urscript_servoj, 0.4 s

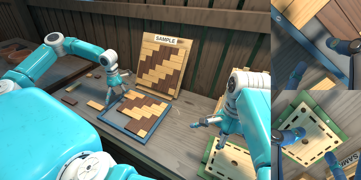R joints 104 103 -82 106 111 -98 21, 391 -469 150, 0 1 -100, 100 8 0, 43, tips 0 -28 123, 93 0 112, 0 28 123, -94 0 110. L joints 110 42 -86 100 -74 74 -5, 449 45 63, 5 -11 -99, 11 -99 11, 43, tips 0 28 123, 92 0 112, 0 -28 123, -96 0 109. Torso joints 293. Base. Camera -3 -446 588, 62 50 -60, 61 -79 -4
servoj([1.8158, 1.8005, -1.4364, 1.8414, 1.9415, -1.7140, 0.3647]) # right
rq_move(169) # right
set_thumb([0.000, -0.028, 0.123]) # right
set_index([0.093, 0.000, 0.112]) # right
set_middle([0.000, 0.028, 0.123]) # right
set_ring([-0.094, 0.000, 0.110]) # right
servoj([1.9163, 0.7269, -1.4938, 1.7412, -1.2930, 1.2970, -0.0842]) # left
rq_move(169) # left
set_thumb([0.000, 0.028, 0.123]) # left
set_index([0.092, 0.000, 0.112]) # left
set_middle([0.000, -0.028, 0.123]) # left
set_ring([-0.096, 0.000, 0.109]) # left
set_torso([0.293])
set_base([0.000, 0.000, 0.0000])

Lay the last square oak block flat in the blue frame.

set_index([0.096, 0.000, 0.108]) # right
set_ring([-0.097, 0.000, 0.108]) # right
servoj([1.8526, 0.9708, -1.5007, 1.7974, -1.2865, 1.3557, -0.2170]) # left
rq_move(168) # left
set_index([0.096, 0.000, 0.108]) # left
set_middle([0.000, -0.029, 0.123]) # left
set_base([0.000, 0.000, 0.0001])
